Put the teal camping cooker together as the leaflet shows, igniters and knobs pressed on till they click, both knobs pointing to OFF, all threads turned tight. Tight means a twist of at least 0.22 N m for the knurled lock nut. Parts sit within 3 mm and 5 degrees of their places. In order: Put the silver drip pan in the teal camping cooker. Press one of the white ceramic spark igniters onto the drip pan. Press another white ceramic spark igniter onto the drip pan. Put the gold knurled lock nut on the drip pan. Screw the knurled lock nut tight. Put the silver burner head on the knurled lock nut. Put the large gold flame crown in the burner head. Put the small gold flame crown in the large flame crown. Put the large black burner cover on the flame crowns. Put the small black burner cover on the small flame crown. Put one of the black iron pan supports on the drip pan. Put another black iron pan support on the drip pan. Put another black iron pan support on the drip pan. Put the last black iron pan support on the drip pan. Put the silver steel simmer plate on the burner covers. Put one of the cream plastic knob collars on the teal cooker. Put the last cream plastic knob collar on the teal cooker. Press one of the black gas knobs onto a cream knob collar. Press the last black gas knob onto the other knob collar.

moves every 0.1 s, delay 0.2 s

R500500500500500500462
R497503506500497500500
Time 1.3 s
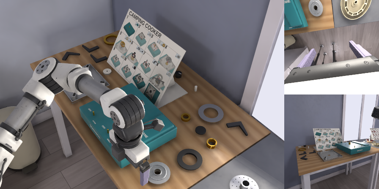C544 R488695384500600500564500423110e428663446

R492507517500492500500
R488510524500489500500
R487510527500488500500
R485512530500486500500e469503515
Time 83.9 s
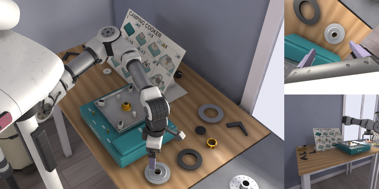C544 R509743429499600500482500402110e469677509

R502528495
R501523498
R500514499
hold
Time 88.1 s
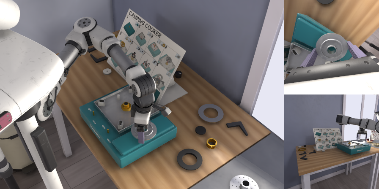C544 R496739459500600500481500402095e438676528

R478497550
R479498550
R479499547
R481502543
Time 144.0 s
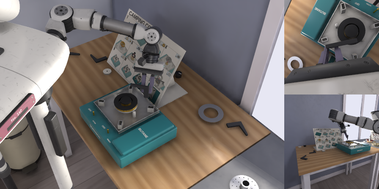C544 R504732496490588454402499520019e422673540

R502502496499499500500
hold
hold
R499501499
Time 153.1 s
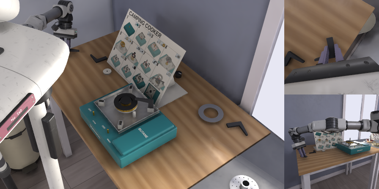C544 R395761605492593463402500522019e377692541

B463524500
B454530500
B449533500
B450533500
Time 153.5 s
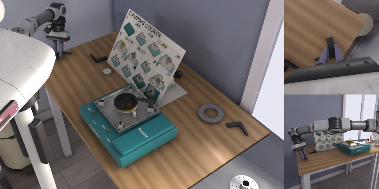C544 R384761598492593463402500522019e369692535

B454531500
B462526500
B472518500
B485509500
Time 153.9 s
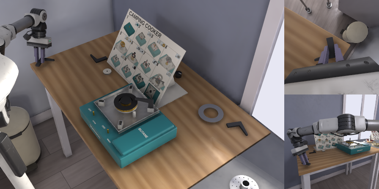C544 R362760583492593463402501522019e345692518

hold
hold
hold
hold
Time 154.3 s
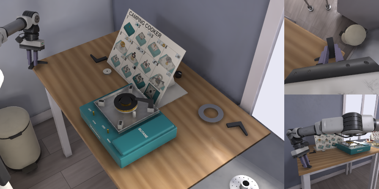C544 R359761581492593463402500522019e341692516

hold
hold
R502499499501500500500
R510497492505500499500
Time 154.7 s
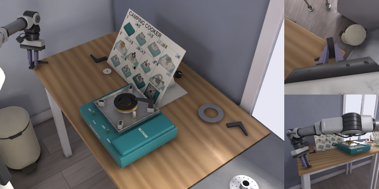C544 R359761581492593463402500522019e341692516

R519493484509500497500
R527491476512500496500
R533490471514499495500
R536490468516499495500
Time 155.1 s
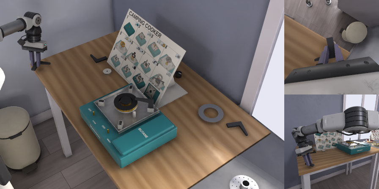C544 R366759575494596474403500522019e329686511

R538488467517499494500
R539488466518499494500
R540488466518499495500
R539488466518499495500
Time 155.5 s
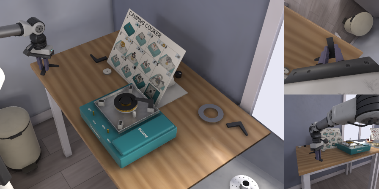C544 R381754562501600498402501521019e317676503

R539487466517499495500
R539486466517500495500
R539487466518500496500e507487500
R539487466518499495500e508503506
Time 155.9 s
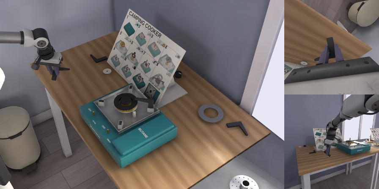C544 R395750550505598521402501520019e315670499

R539486467518499495500e515508512
R538486467517499495500e524501515
R538486466518499496500
R538486465518499496500
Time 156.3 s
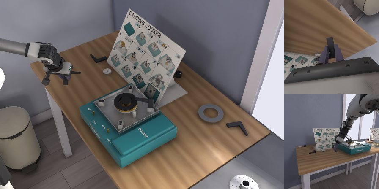C544 R414744534511587548402501519019e321668503

R539486465518499496500
R538486466517499496500
R538486465518499496500
R538486465518499497500e584493510
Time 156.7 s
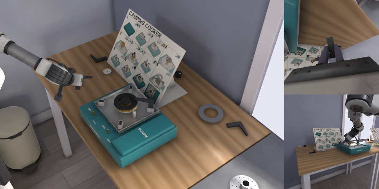C544 R430738520514571569402501518019e344666512

R538486464518499497500e591490500
R536487466517499497500e588497492
R533491468516500497500e579506488
R526497475513500497500e563507486
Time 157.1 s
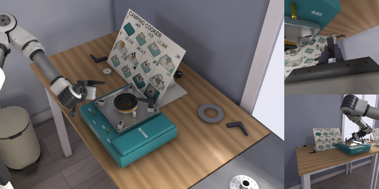C544 R444733508515553583402501518019e370664515

R518503482509500498500e547499484
R509503491e526494487
R503501497
hold
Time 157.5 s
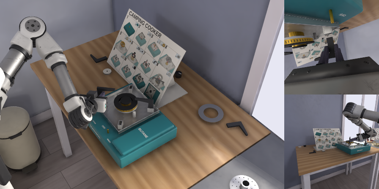C544 R454733498517538591402501518019e398666509

hold
R498502502500499501500
R497503503
R498503503
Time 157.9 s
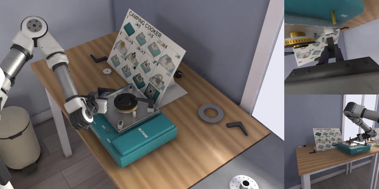C544 R454733498516538591402501517019e400664508

R499503501
R500506500501500501500
R500510499
R500508500
